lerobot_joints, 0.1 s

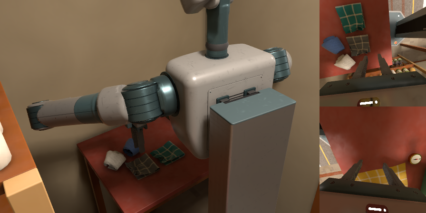R joints 64 49 -105 116 -124 71 -4, 450 -267 47, 1 -5 -100, 98 -18 2, 80. L joints 69 45 -93 138 -109 89 11, 369 180 194, -7 0 -100, -99 -14 7, 39. Torso joints 874. Base. Camera -601 459 980, 80 -33 -50, -41 -91 -7
{"right_j1.pos": 64.3, "right_j2.pos": 49.1, "right_j3.pos": -105.3, "right_j4.pos": 115.9, "right_j5.pos": -124.1, "right_j6.pos": 70.7, "right_j7.pos": -3.7, "right_grip.pos": 62, "left_j1.pos": 69.3, "left_j2.pos": 44.8, "left_j3.pos": -93.3, "left_j4.pos": 137.9, "left_j5.pos": -109.3, "left_j6.pos": 88.7, "left_j7.pos": 11.5, "left_grip.pos": 30, "t1.pos": 873.7, "forward.pos": 0.0, "left.pos": 0.0, "turn_left.pos": 0.0}

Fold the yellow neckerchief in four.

{"right_j1.pos": 63.2, "right_j2.pos": 50.1, "right_j3.pos": -103.6, "right_j4.pos": 115.8, "right_j5.pos": -124.1, "right_j6.pos": 70.9, "right_j7.pos": 4.9, "right_grip.pos": 58, "left_j1.pos": 69.2, "left_j2.pos": 44.8, "left_j3.pos": -93.4, "left_j4.pos": 137.8, "left_j5.pos": -109.4, "left_j6.pos": 88.6, "left_j7.pos": 11.5, "left_grip.pos": 30, "t1.pos": 874.2, "forward.pos": 0.0, "left.pos": 0.2, "turn_left.pos": 0.0}
